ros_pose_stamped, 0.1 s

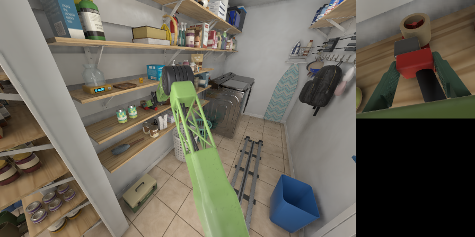R 1139 275 341, 70 51 -50, 59 -81 -1, 60. Base. Camera 30 178 782, 86 -16 -48, -18 -98 0
pose: {position: {x: 1.1386, y: 0.2750, z: 0.3411}, orientation: {x: -0.825, y: -0.267, z: -0.472, w: 0.158}}
gripper: {position: 0.0596}
base: {forward: 0.0000, left: 0.0000, turn_left: 0.000}

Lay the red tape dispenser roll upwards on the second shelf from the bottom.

pose: {position: {x: 1.1472, y: 0.2835, z: 0.3310}, orientation: {x: -0.823, y: -0.266, z: -0.476, w: 0.158}}
gripper: {position: 0.0498}
base: {forward: 0.0001, left: 0.0000, turn_left: 0.000}
